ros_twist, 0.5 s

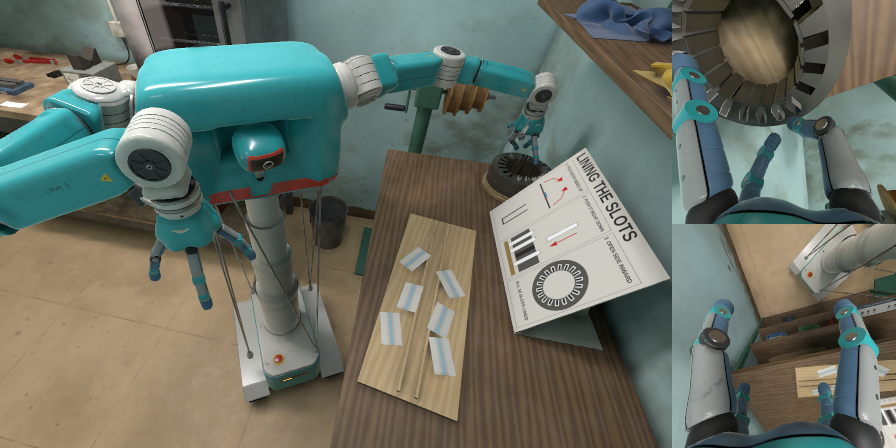R 401 -124 1185, 0 0 -100, 0 100 0, 126, tips 0 -73 123, 72 0 123, 0 72 123, -72 0 123. L 39 881 1025, -9 23 -97, -19 -96 -20, 15, tips 0 14 123, 96 0 108, 0 -14 124, -96 0 108. Base. Camera 767 -35 1605, -66 24 -71, 31 95 3

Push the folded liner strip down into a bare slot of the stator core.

right_twist: {linear: {x: 0.000, y: 0.000, z: 0.000}, angular: {x: 0.00, y: 0.00, z: 0.00}}
right_gripper: {position: 0.126}
right_thumb: {thumb_x: 0.000, thumb_y: 0.000, thumb_z: 0.000}
right_index: {index_x: 0.000, index_y: 0.000, index_z: 0.000}
right_middle: {middle_x: 0.000, middle_y: 0.000, middle_z: 0.000}
right_ring: {ring_x: 0.000, ring_y: 0.000, ring_z: 0.000}
left_twist: {linear: {x: 0.036, y: -0.005, z: 0.061}, angular: {x: 0.00, y: 0.00, z: 0.00}}
left_gripper: {position: 0.015}
left_thumb: {thumb_x: 0.000, thumb_y: 0.000, thumb_z: 0.000}
left_index: {index_x: 0.000, index_y: 0.000, index_z: 0.000}
left_middle: {middle_x: 0.000, middle_y: 0.000, middle_z: 0.000}
left_ring: {ring_x: 0.000, ring_y: 0.000, ring_z: 0.000}
cmd_vel: {linear: {x: 0.000, y: 0.000}, angular: {z: 0.000}}
